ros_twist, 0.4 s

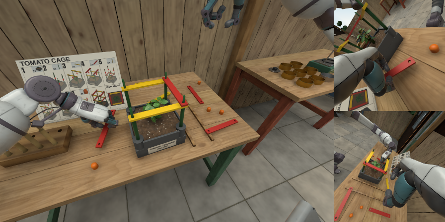R 602 -482 393, 0 0 -100, 34 94 0, 24, tips 24 28 133, 25 89 135, 9 55 92. L 710 -21 46, 20 -17 -96, 54 84 -3, 8, tips 24 -37 134, 27 -75 136, 9 -55 79. Base. Head -32 43. Camera 248 -44 495, 62 -39 -68, -53 -85 0

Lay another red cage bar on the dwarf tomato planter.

right_twist: {linear: {x: 0.000, y: 0.000, z: 0.000}, angular: {x: 0.00, y: 0.00, z: 0.00}}
right_gripper: {position: 0.023}
right_thumb: {thumb_x: 0.000, thumb_y: 0.000, thumb_z: 0.000}
right_index: {index_x: 0.000, index_y: 0.000, index_z: 0.000}
right_middle: {middle_x: 0.000, middle_y: 0.000, middle_z: 0.000}
left_twist: {linear: {x: -0.022, y: -0.028, z: 0.099}, angular: {x: 0.02, y: 0.03, z: 0.10}}
left_gripper: {position: 0.000}
left_thumb: {thumb_x: 0.001, thumb_y: -0.003, thumb_z: -0.001}
left_index: {index_x: 0.001, index_y: 0.002, index_z: -0.002}
left_middle: {middle_x: 0.000, middle_y: 0.000, middle_z: 0.000}
cmd_vel: {linear: {x: 0.000, y: 0.000}, angular: {z: 0.000}}
head: {pan: 0.00, tilt: 0.00}
